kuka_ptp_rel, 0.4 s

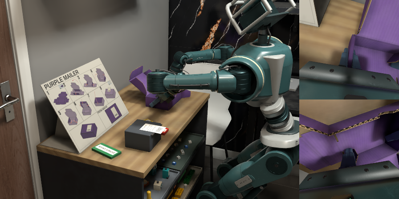R joints 75 33 -80 99 -110 73 -118, 518 -70 803, 27 26 -93, -8 97 24, 0. L joints 87 27 -106 113 -145 81 -77, 513 80 800, 71 7 -70, 9 -100 0, 9. Torso joints 271. Base. Camera -313 1514 1489, 47 -80 -37, -86 -51 -1

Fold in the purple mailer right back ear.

R: PTP_REL {A1 0.53, A2 -3.33, A3 0.18, A4 -4.48, A5 1.94, A6 0.85, A7 -1.40}
L: GRIP(0.1)
